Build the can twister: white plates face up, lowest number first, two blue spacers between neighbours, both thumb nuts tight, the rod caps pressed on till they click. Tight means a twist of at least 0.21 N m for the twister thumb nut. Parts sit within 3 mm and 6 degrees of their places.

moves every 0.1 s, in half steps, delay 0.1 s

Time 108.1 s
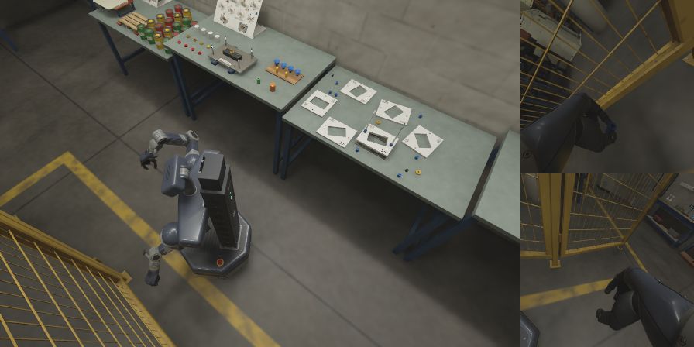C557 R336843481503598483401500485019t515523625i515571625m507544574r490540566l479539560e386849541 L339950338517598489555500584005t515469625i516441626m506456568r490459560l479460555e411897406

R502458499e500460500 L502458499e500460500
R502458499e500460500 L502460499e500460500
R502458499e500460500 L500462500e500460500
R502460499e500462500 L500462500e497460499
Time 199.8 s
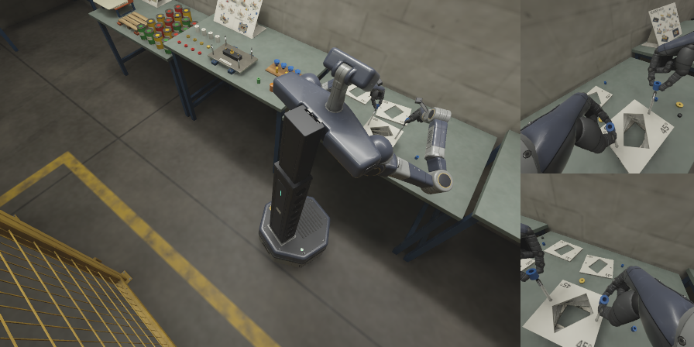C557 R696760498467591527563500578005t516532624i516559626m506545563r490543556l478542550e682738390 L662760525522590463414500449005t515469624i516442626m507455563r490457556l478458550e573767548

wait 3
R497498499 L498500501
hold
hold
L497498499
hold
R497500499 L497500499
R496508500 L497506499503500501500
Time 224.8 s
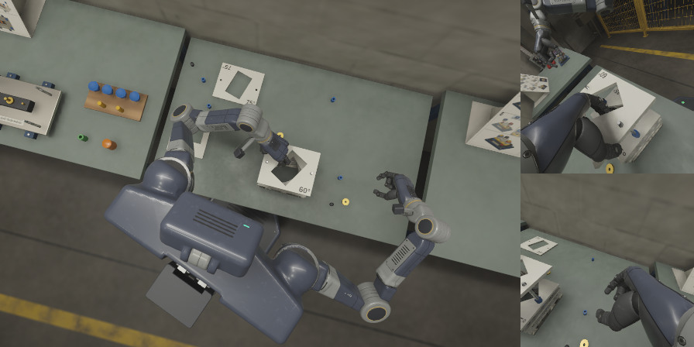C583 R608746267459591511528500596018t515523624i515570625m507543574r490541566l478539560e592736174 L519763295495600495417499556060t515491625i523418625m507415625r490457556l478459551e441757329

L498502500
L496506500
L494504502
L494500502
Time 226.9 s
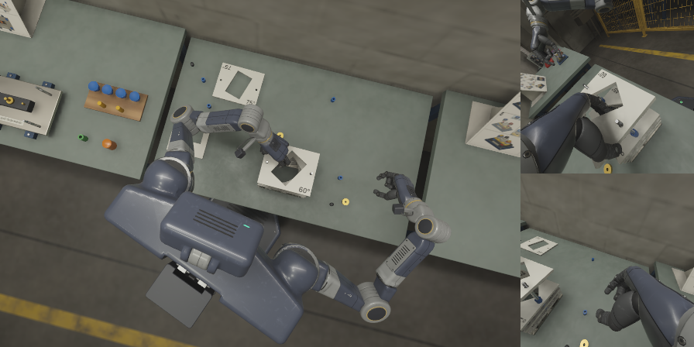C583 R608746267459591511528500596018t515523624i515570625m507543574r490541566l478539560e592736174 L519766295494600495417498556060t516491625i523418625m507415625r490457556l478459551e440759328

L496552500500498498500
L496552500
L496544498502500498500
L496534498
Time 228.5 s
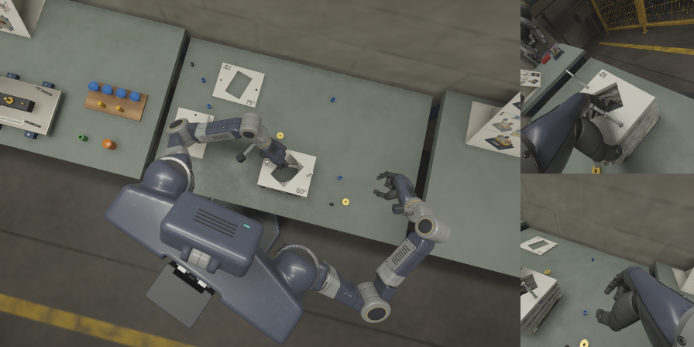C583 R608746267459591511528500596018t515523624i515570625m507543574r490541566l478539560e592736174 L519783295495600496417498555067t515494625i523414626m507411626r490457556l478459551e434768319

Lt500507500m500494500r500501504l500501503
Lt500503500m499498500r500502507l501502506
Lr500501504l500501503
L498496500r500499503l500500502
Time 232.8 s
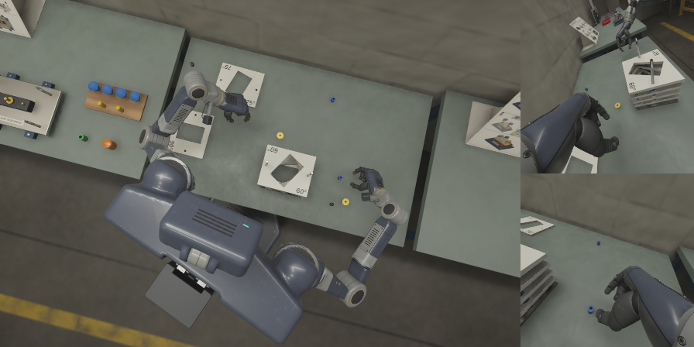C583 R602790277459591511526500596018t515523624i515570625m507543574r490541566l478539560e581759179 L488765331502598481400501495022t515479625i515427626m506457575r490460566l479460560e409765310

R496544502 L429542587492450500500t501491498i501508498r500500499l500500499e485516462
R498522500500500500500 L429542587492450496500t500500501i500497501m500500501r500500501l500500501e492512466
R500506498 L429542587494450494500e496514470
L429542587496450494500e508516478
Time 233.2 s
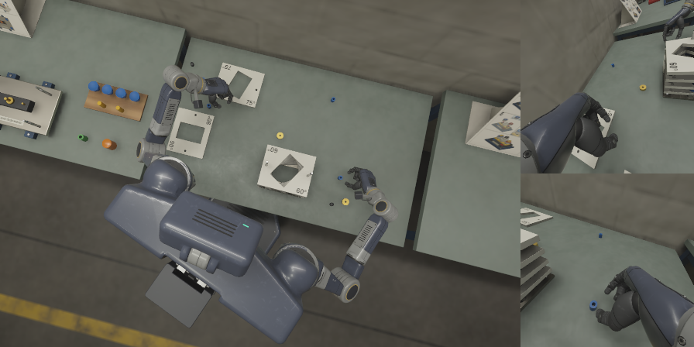C583 R601803279459591511526500596018t515523624i515570625m507543574r490541566l478539560e578763181 L471776353513596476411500453014t516474624i516434625m506457573r490460566l478461559e405769301

L429544587496450492500t500501500e510514486
L431544587496450492500
L431542587496450492500
L431540585496450494500
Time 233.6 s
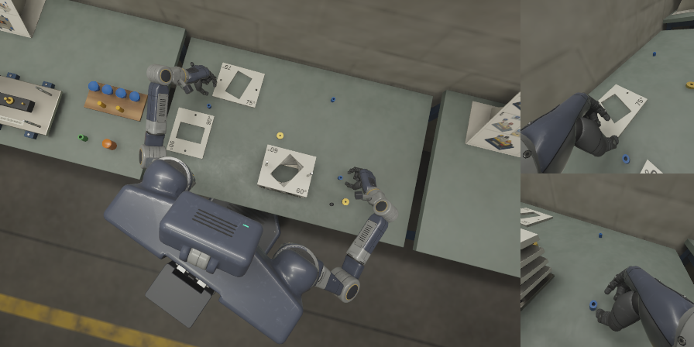C583 R601803279459591511526500596018t515523624i515570625m507543574r490541566l478539560e578763181 L458785371526594478432502427019t515477625i516430626m506457574r490460567l478461560e406771297

L433540583496452494500
L445542571496458494500e500492514
L459542553498468496500
L476536530500482498500
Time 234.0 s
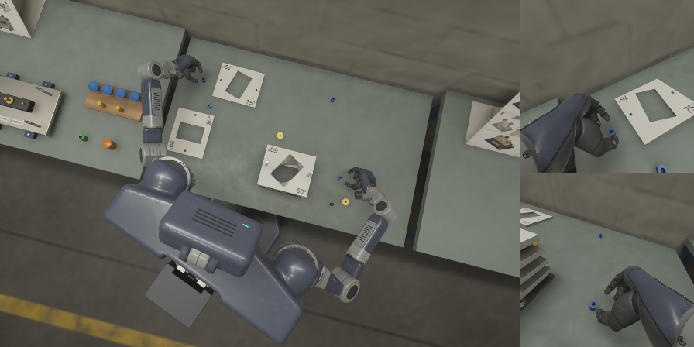C583 R601803279459591511526500596018t515523624i515570625m507543574r490541566l478539560e578763181 L442796391539591486466500406019t515477625i516430626m506457574r490460567l478461560e407770300

L494530510
L500518502502498500500
L500506500
hold
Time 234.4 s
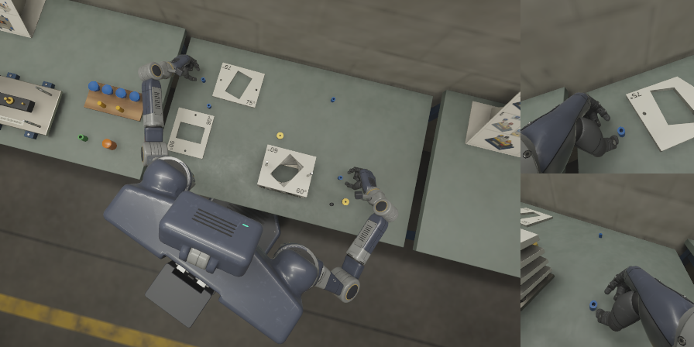C583 R601803279459591511526500596018t515523624i515570625m507543574r490541566l478539560e578763181 L439803395541591489474500404019t515477625i516430626m506457574r490460567l478461560e408771300

hold
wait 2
L502500498
L502498498
hold
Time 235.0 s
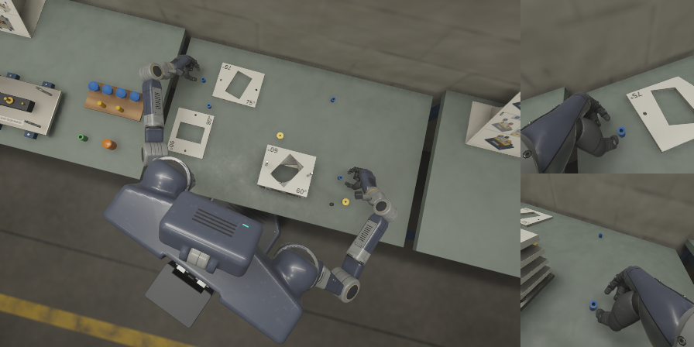C583 R601803279459591511526500596018t515523624i515570625m507543574r490541566l478539560e578763181 L439803395541591489474500403019t515477625i516430626m506457574r490460567l478461560e408771300

L500498498
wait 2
R494514500 L506514496
R486530500502500500500 L512528494
R484538500 L516536494
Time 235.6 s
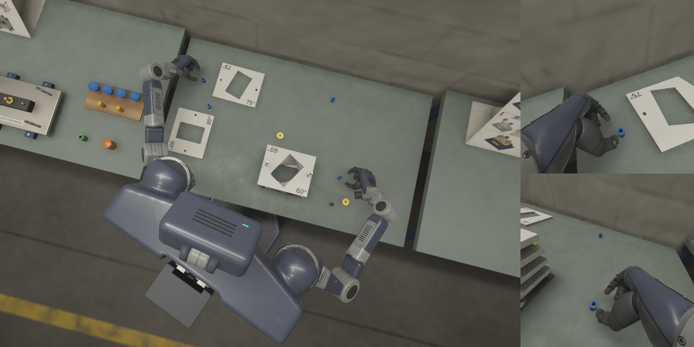C583 R601804279459591511526500596018t515523624i515570625m507543574r490541566l478539560e577763181 L440805395541591489474500403019t515477625i516430626m506457574r490460567l478461560e409771300

R484538502 L516536494
R484532502 L514532494
R488524502 L510524494
R494514500 L506514496
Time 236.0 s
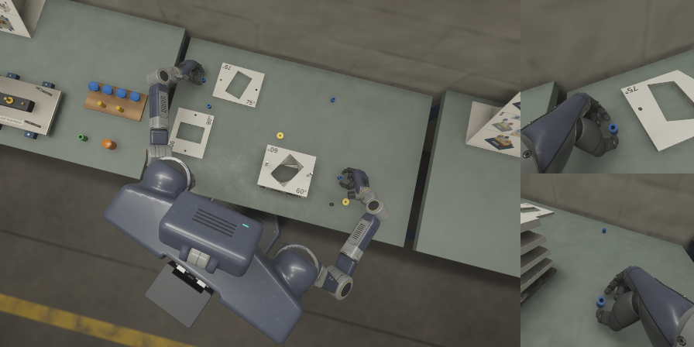C583 R597812279459590511526500596018t515523624i515570625m507543574r490541566l478539560e573767182 L443812394541591489474500403019t515477625i516430626m506457574r490460567l478461560e412774298

R496506498 L502506498
R498502498
L500498498
hold
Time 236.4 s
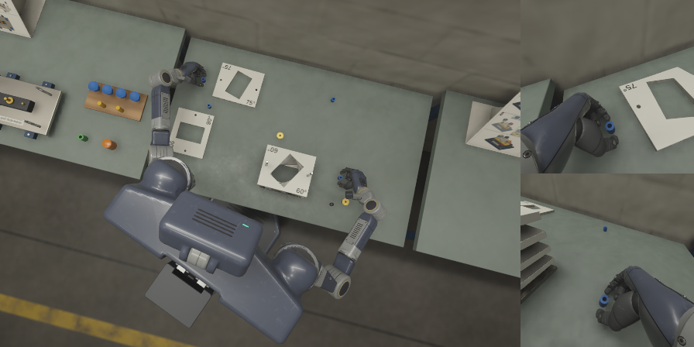C583 R596815280459591511526500596018t515523624i515570625m507543574r490541566l478539560e572768182 L444815394541591489474500403019t515477625i516430626m506457574r490460567l478461560e412775298

hold
Rt500504500i500496500 Lt500495500i500505500
Rt500505500 Lt500494500i500506500
Ri500495500 Li500507500
Rt500504500i500495500 Lt500495500i500507500
Ri500495500 Lt500496500i500507500
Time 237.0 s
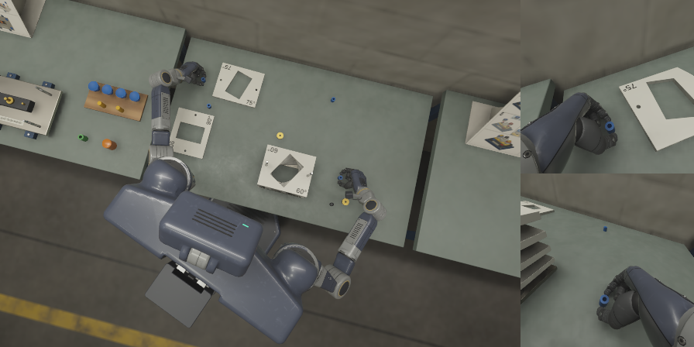C583 R596815280459591511526500596012t515527624i515566625m507543574r490541566l478539560e572768182 L444815394541591489474500403011t515472625i516436626m506457574r490460567l478461560e412775297

Rt499503500i500495500 Lt500496500i501507500
Rt499503500i500495500 Lt500498499i501504498r500500499
Rt500504500i501495500 Lt500493498i501508497m500500499r500500498l501500498
Rt500502499i500497499 Lt501488497i501510496m500500497r500500497
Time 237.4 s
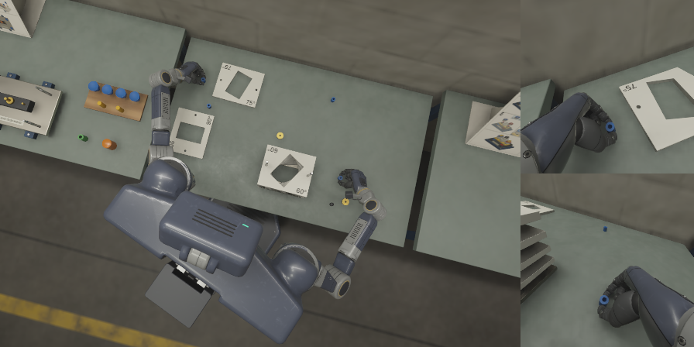C583 R596815280459591511526500596007t515530624i515561626m507543574r490541566l478539560e572768182 L444815394541591489474500403006t515470625i516441626m506457574r490460566l478461560e412775297

Rt501506498i501494497m500500499r500500499l501500499 Lr500500497l501500497
R500496498t501510497i501491496m500500497r500500497l501500497 L500496498i502510497m500500497r500500497
R500480498 L500478498m500500497r500500497l501500497
R498462498i501492498m500500497r500500497l501500497 L500460496m500500497r500500497
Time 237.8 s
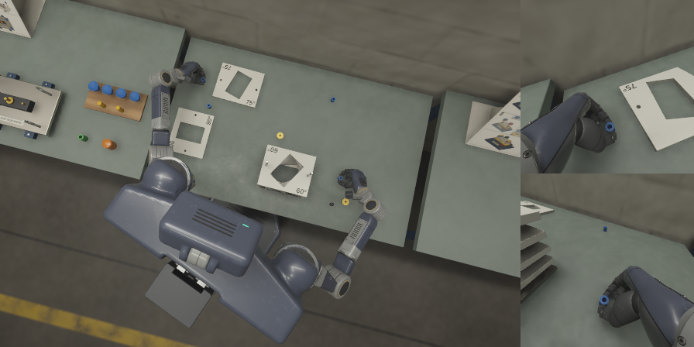C583 R596815280459591511526500596005t515531624i516559625m507543573r490541565l479539559e572768182 L444815394541591489474500403005t515469625i516442626m506456571r490460563l479461557e412775297

R496450498m500500497r500500497e518482490 L502448492498502500500e484490504
R492442498500498500500m500500497l500500498 L510442482498506500500m500500497r500500497l500500498e482490502
R482432496500490500500m500500497r500500497l500500498 L523444460500516500500
R472422494500484500500 L539446437500528500500m500500497r500499498l500500498
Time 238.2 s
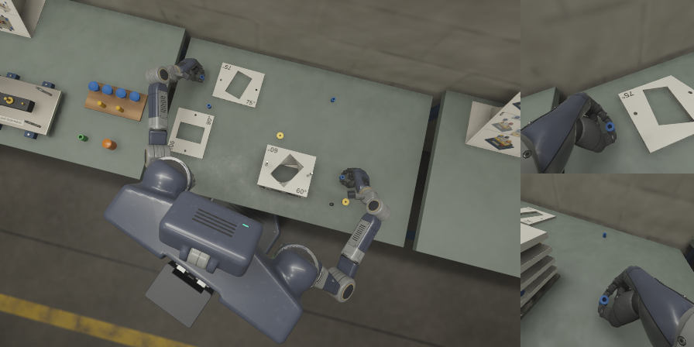C583 R596806280459591511526500596005t515531624i516559625m507543569r490540561l479539555e575765180 L445806393540591488473500404005t515468625i516441626m506456568r490460560l479461555e410773298

R460410495500480500500m500500497r500501497l500501498 L551446419500536498500
R450398495500476500500e538460501 L557442409500540498500t502490497m500500497r499499499l500499499
R446392495500474502500m500500497r500501498l500501498e544452505 L559440405498542500500
R446392493500474502500e544450513 L561442403498542500500m500499498r500499499l500499499
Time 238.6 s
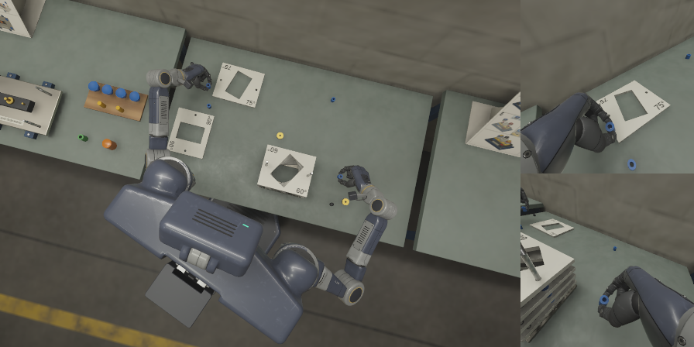C583 R587785279459591505511500599005t515531624i516559625m507544566r490541558l479540553e582758179 L456792375537591479450501414005t515468625i516441626m506456564r490460558l479460552e410775294

R444392493500474502500e542450519 L561442403498542500500
R440394493500474500500m500501499r499501499l500501499e542448525 L561440403498542500500e494492512
R430402493500472500500e538450529 L561440403498542498500r499499499l500499499e494490520
R416414491500470502500e534456536 L561440403498542498500e498488526
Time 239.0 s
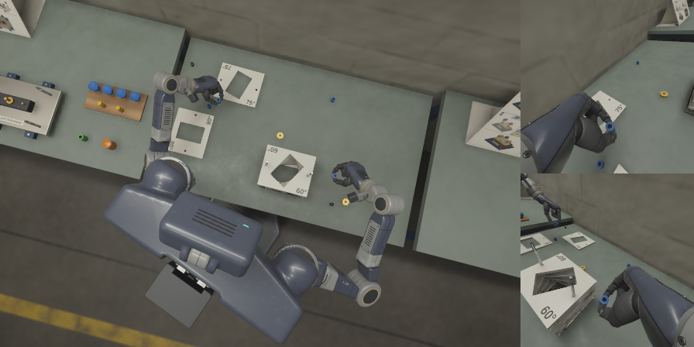C583 R575761277459591497492500600005t515531624i516559625m507544564r490542557l478541551e591746183 L468779354527591469426500433005t515468624i516441626m506455563r490459557l479459552e409774294

R404434489500470502500e527466538 L561440403498540500500e502484536
R396454487500472502500e521476540 L563440403498540500500e507480546
R400472487500476502500e517486540 L563440403498542498500e495464558
R412488487500480502500e510492536 L561440401498542498500e497454568
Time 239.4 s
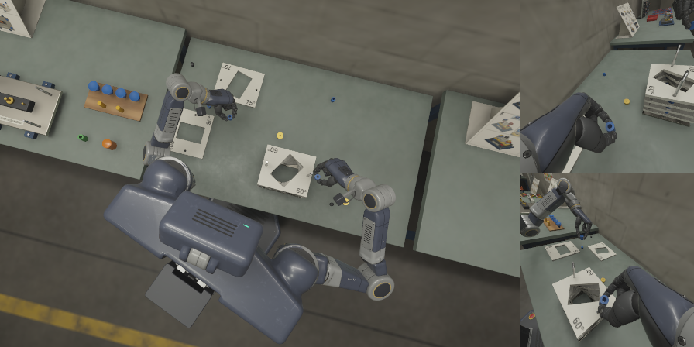C583 R557747275460591488472500596005t515531624i516559625m507545563r490542556l478541551e597738191 L480768336518591463411499455005t515468624i516441626m506455563r490458556l478458551e410771301

R432496491500486502500 L561440401498540498500e519454576
R452498493500490500500 L561440403498540498500e541454579
R474500494 L557446411498538498500e553454575
L549452421498532500500t503490497r500499500
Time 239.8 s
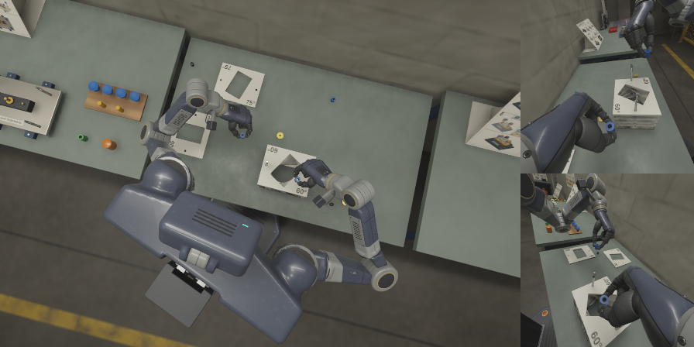C583 R539744273462591482458500591005t515531624i516559625m507545563r490542556l478541551e600736198 L494753312504591458401499489005t515468624i516441626m506455563r490458556l478458551e413761318

L537462437498524500500
L527472456500518498500
L514484476
R498498500 L502496492498502498500
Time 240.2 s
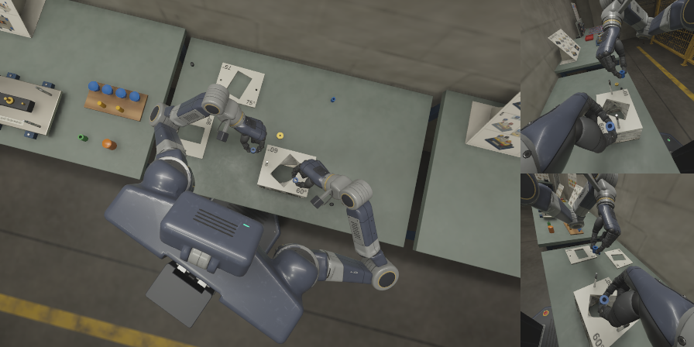C583 R538744272462591482458500591005t515531624i516559625m507545563r490542556l478541551e600736198 L503745298495591458400499509005t517468624i516441626m506455563r490457556l478458551e424752329

L498500498
hold
hold
hold
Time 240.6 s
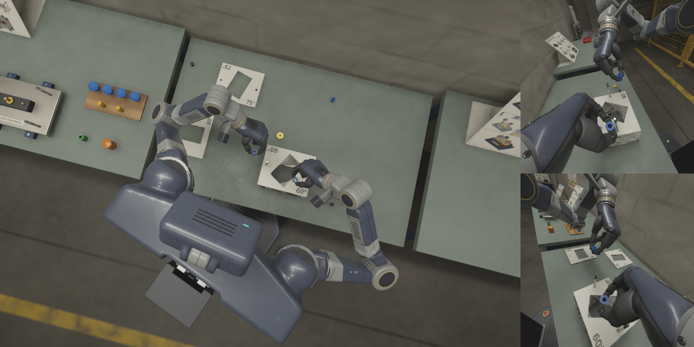C583 R538744273462591482458500591005t515531624i516559625m507545563r490542556l478541551e600736198 L503744297496590458400500510005t517468624i516441626m506455563r490457556l478458551e425752330

L498500500
hold
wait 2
B501497504
B502488516
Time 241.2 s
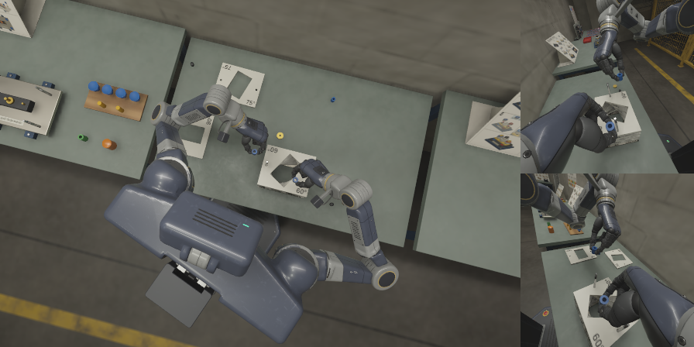C583 R538744273462591482458500591005t515531624i516559625m507545563r490542556l478541551e600736198 L503744297496590457400500509005t517468624i516441626m506455563r490457556l478458551e425753330

B505475533
B508464548
B510456558
Lt500490497 B511451564
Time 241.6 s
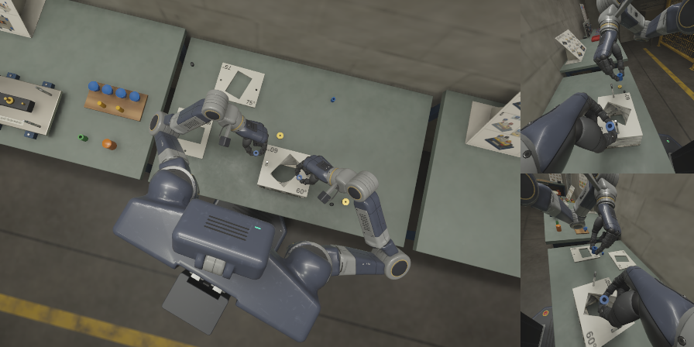C583 R543744275464591478448500585005t515531624i516559625m507545563r490542556l478541551e610737206 L506744295501590457400500498005t517468624i516441626m506455563r490457556l478458551e425752321

B511451565
B510455561
B509462552
B506472538
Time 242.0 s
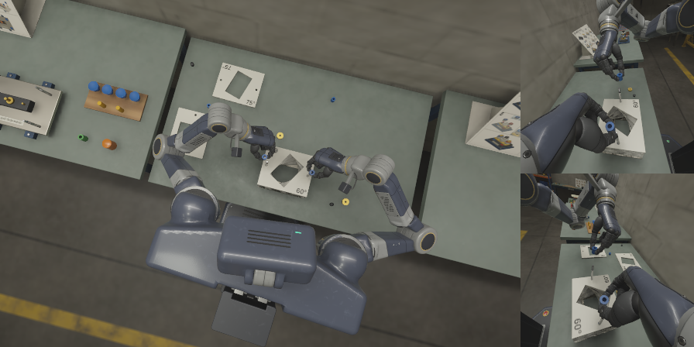C583 R552744279468591472434500575005t515531624i516559625m507545563r490542556l478541551e631736225 L512744293508590458402500481005t516468624i516441626m506455563r490457556l478458551e427753302

B503484521
hold
hold
hold
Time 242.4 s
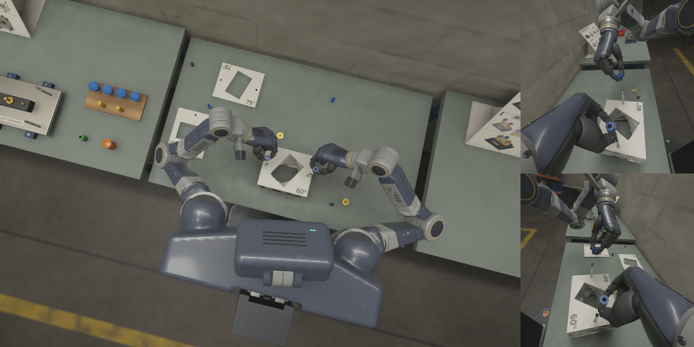C583 R555744281471591470429500570005t515531624i516559625m507545563r490542556l478541551e639736234 L514744292511590459404500474005t515468624i516441626m506455563r490457556l478458551e428753294

hold
L504500498
hold
hold
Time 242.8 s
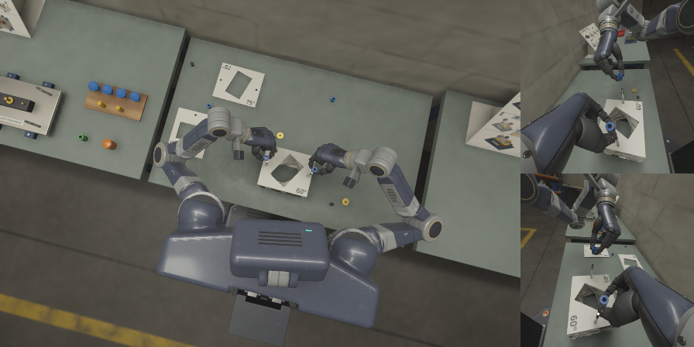C583 R554744281471591470429500570005t515531624i516559625m507545563r490542556l478541551e638736233 L513744292511590459404500474005t515468624i516441626m506455563r490457556l478458551e428753295

hold
hold
R500510496 L502518494
R502522492500502500500 L506538492502502500500
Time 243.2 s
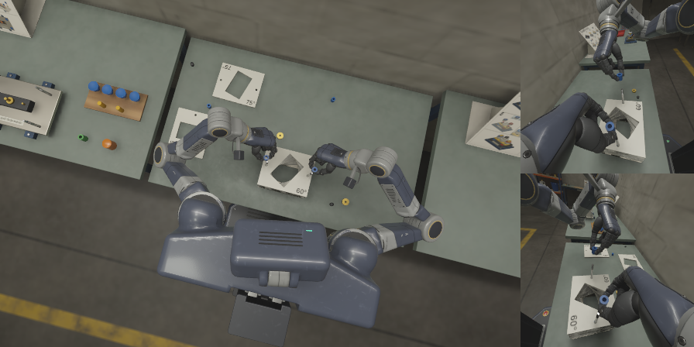C583 R554744281471591470429500570005t515531624i516559625m507545563r490542556l478541551e638736233 L513744292511590459404500474005t515468624i516441626m506455563r490457556l478458551e428753295

R502532492 L504544494
R502536492 L502540496
R500530494 L500524498t502490497
R500520498
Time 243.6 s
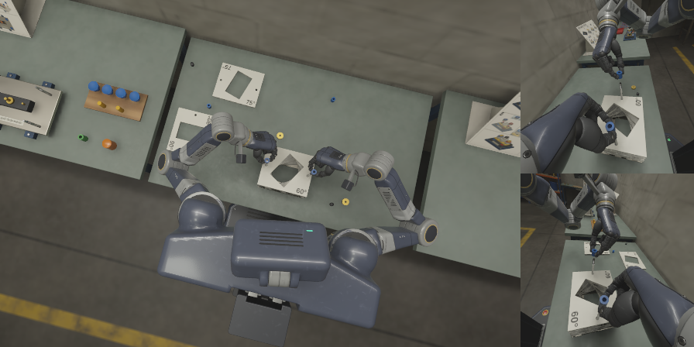C583 R555752280470591470429500571005t515531624i516559625m507545563r490542556l478541551e637742229 L514754291511591459403500475005t515468624i516441626m506455563r490457556l478458551e429760289

R500512500 L498500498
R500506500
R498502498
hold
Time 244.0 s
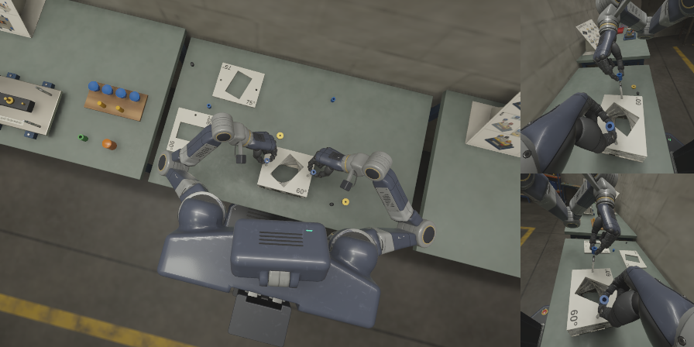C583 R555754280470591470429500571005t515531624i516559625m507545563r490542556l478541551e636744228 L514754291511591459403500475005t516468624i516441626m506455563r490457556l478458551e429760288

hold
hold
R500508498 L500508500
R502514498 L502516500
R502514498 L502514498
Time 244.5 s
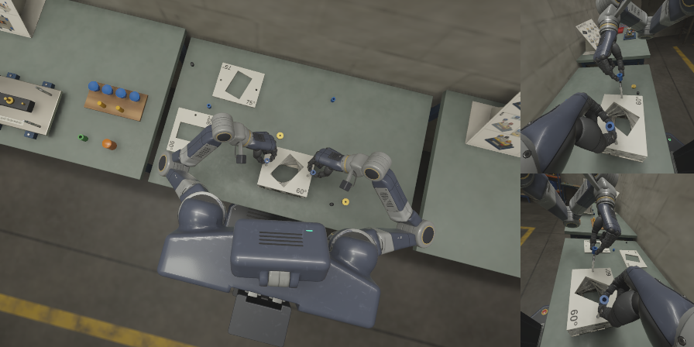C583 R555755280470591470429500571005t515531624i516559625m507545563r490542556l478541551e636745227 L514755291511591459403500475005t516468624i516441626m506455563r490457556l478458551e429761287

R500510498500502500500 L500510498500498500500
R498508498 L498508498
R498510498e500500496 L498508498
L498506498
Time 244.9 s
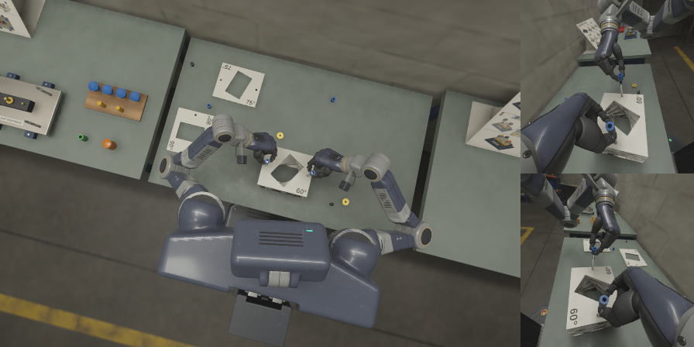C583 R555758280470591470430500571005t515531624i516559625m507545563r490542556l478541551e635747226 L514758291511591459404500474005t516468624i516441626m506455563r490457556l478458551e429763285

L500502498
hold
hold
R500508498t502512497i502489496r500501500 L498508498t502487496i501514495m500500501
R500518498500498500500t503521493i504480492m499500501r500501501l501500501 L498518498500502500500t503478492i503523490r500500501l501500501
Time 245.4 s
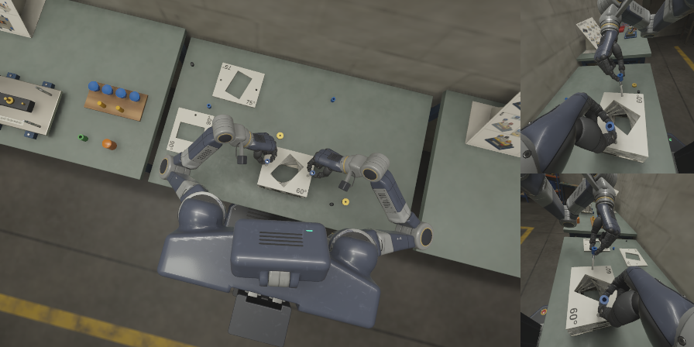C583 R555759280470591470430500571005t515531624i516559625m507545563r490542556l478541551e635746225 L514759291511591459404500474005t516468624i516441626m506455563r490457556l478458551e429764284

R498520498t503528488i505473487 L500520498t504470487i506530485
R498518498t503528488i504472486 L500518498
R498514500t504529488i503471486m500500499r500500499 L502516498t506471488i502530484r500500499
R498510500l500500499 L502510500i505530485m500500499l500500499
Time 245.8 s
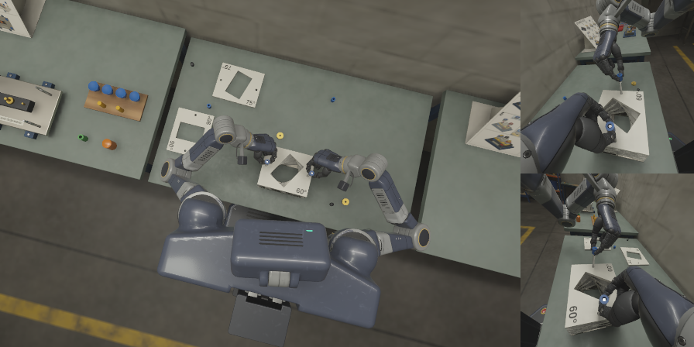C583 R555763280470590470429500571003t515533624i517558625m506545564r490543557l479541552e634749224 L514763291511591459403500475004t514467624i517442626m506455563r490457557l479458552e430766281

R500506498i505472486 L498506498t506470487
R502506496 L494504496
R500506496 L496504498
R498504498 L500506498
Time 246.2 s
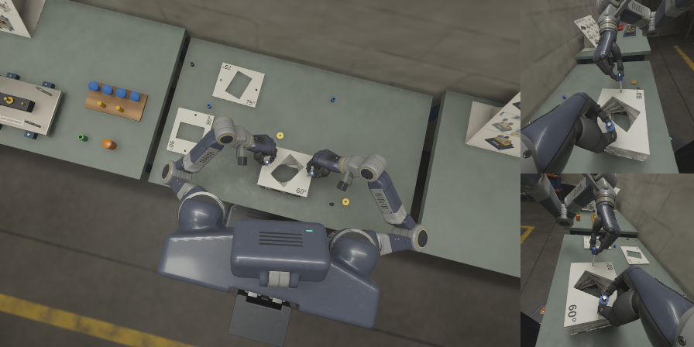C583 R555765280470591470429500571004t516532624i516558625m506545563r490543556l478541551e634750222 L514765291511591459403500474004t516468624i516443626m506455563r490458556l478458551e430768279

hold
hold
hold
R498518498 L500518498e496506486
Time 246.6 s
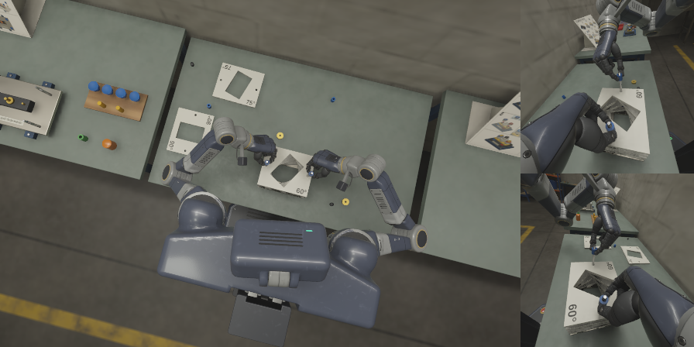C583 R555765280470591470429500571004t516532624i516558625m506545563r490543556l478541551e633751222 L514766291511591459403500475004t516468624i516442626m506455563r490458556l478458551e430768279

R498538498 L500538498
R500550498 L500550498
R500556498502500500500e486524474 L500554498
R500548498e490516478 L500546498
